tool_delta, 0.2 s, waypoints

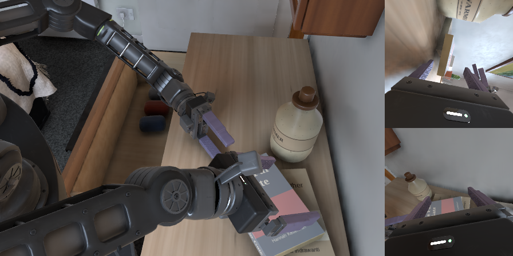R 156 489 305, 77 53 36, 43 0 -90, 110. L 73 640 505, 54 14 -83, 6 -99 -13, 90. Camera 944, -1 74 67, 100 1 0

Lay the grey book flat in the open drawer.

R500500500 L500502523500499500500
